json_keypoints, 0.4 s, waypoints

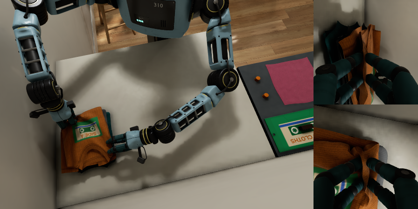R 601 -220 76, 17 -8 -98, -76 -64 -8, 3, tips 19 -11 131, 19 9 132, -19 8 132, -19 -9 132. L 652 -12 76, 46 -85 -26, 13 -22 97, 0, tips 19 5 132, 19 -11 133, -19 -10 132, -19 6 133. Base. Camera 675 207 754, -33 -13 -93, -28 96 -4
{"right": {"points": [579.9, -210.8, 193.3, 609.4, -212.5, 76.5, 592.0, -227.2, 74.5], "thumb": [18.7, -10.5, 131.0], "index": [18.6, 8.6, 131.5], "middle": [-18.6, 8.3, 131.6], "ring": [-18.6, -9.2, 132.1]}, "left": {"points": [596.3, 89.9, 107.1, 653.1, -14.0, 85.8, 650.6, -9.6, 66.4], "thumb": [18.8, 5.3, 132.2], "index": [18.6, -10.7, 132.6], "middle": [-18.6, -10.3, 132.3], "ring": [-18.6, 6.3, 132.8]}, "base": [0.0, 0.0, 0.000]}

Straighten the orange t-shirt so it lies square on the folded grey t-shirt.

{"right": {"points": [582.9, -208.3, 192.9, 611.3, -210.9, 75.9, 596.1, -223.8, 74.2], "thumb": [18.7, -2.9, 130.2], "index": [18.6, -1.9, 129.5], "middle": [-18.6, -2.1, 129.6], "ring": [-18.6, 0.8, 129.5]}, "left": {"points": [596.2, 89.9, 107.2, 653.0, -14.1, 85.9, 650.5, -9.6, 66.5], "thumb": [18.7, -27.3, 108.4], "index": [18.6, 34.7, 94.8], "middle": [-18.6, 33.1, 95.8], "ring": [-18.6, -37.1, 93.2]}}
